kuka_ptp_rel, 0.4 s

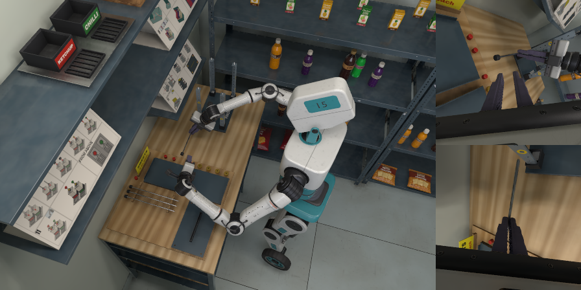R joints 98 -6 -112 47 -90 56 135, 687 53 115, 49 11 -86, -84 -19 -50, 5. L joints 35 38 -2 87 -93 85 20, 580 249 174, 42 -76 -50, -9 -58 81, 22. Torso joints 390. Base. Camera -24 976 1727, 28 -47 -83, -87 -50 -1

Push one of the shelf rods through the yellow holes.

R: PTP_REL {A1 0.12, A2 0.03, A3 0.05, A4 0.06, A5 0.05, A6 0.09, A7 -0.01}
R: GRIP(0.0)
L: PTP_REL {A1 0.31, A2 -1.84, A3 0.95, A4 -4.18, A5 1.77, A6 0.52, A7 -20.13}
L: GRIP(35.9)
SET_torso({t1 -1.1})
